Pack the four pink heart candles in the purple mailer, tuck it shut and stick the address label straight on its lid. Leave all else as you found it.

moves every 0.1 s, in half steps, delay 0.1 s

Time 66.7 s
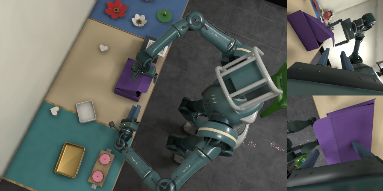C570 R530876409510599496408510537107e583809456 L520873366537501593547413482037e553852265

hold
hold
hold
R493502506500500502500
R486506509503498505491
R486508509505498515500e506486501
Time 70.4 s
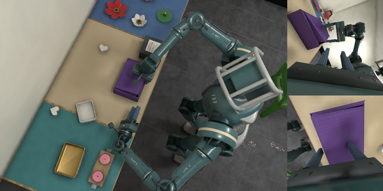C570 R524887412490599504408490537089e583809456 L520873366537501593547413482037e553853265

R519520492491500479500
R513526495495500489500
R511522495
hold
hold
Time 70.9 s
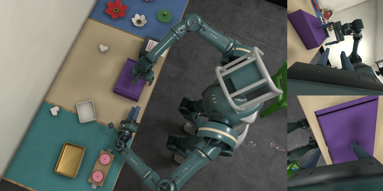C570 R526889411498600500407498538096e582813456 L520873366537501593547413482037e553853265

R506484499499500494492
R506458499499500494484
R502440498
R502442500
R500462500
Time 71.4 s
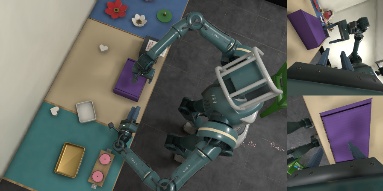C570 R527879410500600500407500538080e584808457 L520873366537500593547413482037e553853265

hold
hold
hold
B497501495
B489504482
B479509464
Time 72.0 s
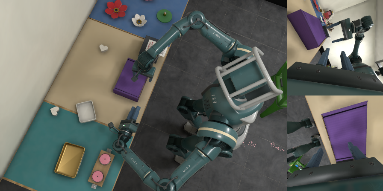C570 R528877411500600500408501539080e588808456 L521873367538501593546413482037e552853266

B470513449
B465515441
B464516440
B468514446
B476510459
